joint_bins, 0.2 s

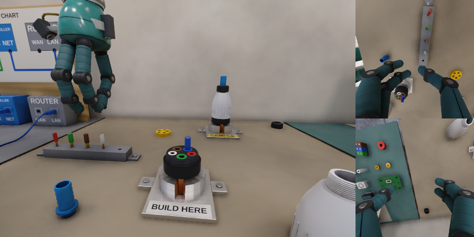R joints 105 87 -61 107 108 -103 -35, 449 -309 1060, 0 0 -100, 13 99 -1, 83, tips 0 -51 145, 12 49 147, -12 50 147. L joints 98 67 -60 111 -82 98 68, 455 178 976, -1 0 -100, 100 0 -1, 21, tips 0 15 145, 12 -31 146, -12 -15 147. Torso joints 430. Base. Head 6 14. Camera 196 9 1015, 96 9 -25, 10 -100 0

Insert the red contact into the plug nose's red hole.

128 128 128 128 128 128 128 169 128 128 128 128 128 128 128 128 128 116 148 131 122 126 124 100 42 128 128 128 128 128 128 128 128 128 128 128 128 128 128 128
